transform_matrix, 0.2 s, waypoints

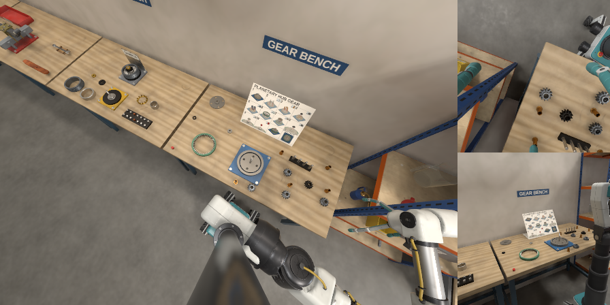R 393 -487 284, 0 0 -100, 0 100 0, 175, tips 0 -96 200, 83 48 200, -83 48 200. Base. Camera 20 22 1123, 29 22 -93, 60 -80 -1
matrix: -1.000 0.000 -0.001 0.393 0.000 1.000 0.000 -0.487 0.001 0.000 -1.000 0.284; gripper: 0.175; thumb: 0.000 -0.096 0.200; index: 0.083 0.048 0.200; middle: -0.083 0.048 0.200
base: 0.000 0.000 0.000

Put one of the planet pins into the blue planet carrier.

matrix: -1.000 0.000 -0.001 0.394 0.000 1.000 0.000 -0.485 0.001 0.000 -1.000 0.283; thumb: 0.000 -0.093 0.200; index: 0.081 0.046 0.200; middle: -0.081 0.046 0.200
